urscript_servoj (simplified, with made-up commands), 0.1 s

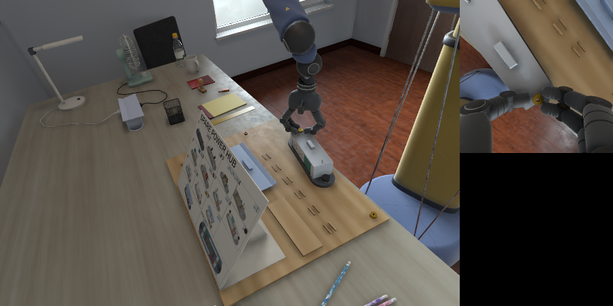R joints 81 52 -123 117 -57 -25 -146, 538 -330 80, 3 -5 -100, 44 -89 5, 18, tips 0 -21 158, 15 19 160, -15 19 160. Torso joints 903. Camera 1191 188 707, -41 -64 -65, -77 62 -13
servoj([1.4172, 0.9110, -2.1473, 2.0482, -0.9986, -0.4404, -2.5451])
rq_move(226)
set_thumb([0.000, -0.021, 0.158])
set_index([0.015, 0.019, 0.160])
set_middle([-0.015, 0.019, 0.160])
set_torso([0.903])

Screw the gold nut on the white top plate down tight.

servoj([1.4170, 0.9135, -2.1488, 2.0501, -0.9951, -0.4415, -2.5736])
set_thumb([0.000, -0.021, 0.159])
